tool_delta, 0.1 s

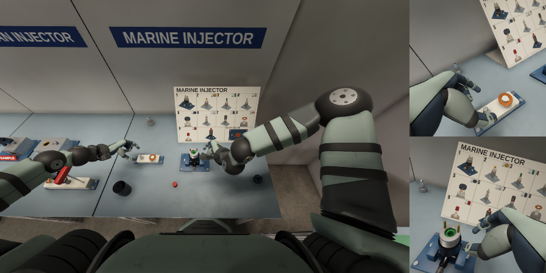R 0 541 302, -57 81 12, 20 0 98, 13, tips 13 21 105, 13 56 105, 6 38 53, -8 35 47. L -321 576 315, 55 84 -4, -8 0 -100, 31, tips 13 -9 104, 13 -68 105, 6 -37 62, -8 -34 55. Base. Head 0 54. Camera 677, 0 82 58, 100 0 0

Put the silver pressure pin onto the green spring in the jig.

R456498477507500491513t500490500i500511500m500500505r500499505 L482495508507504490491t500494500i500504500m500500500r500500500 B500500500
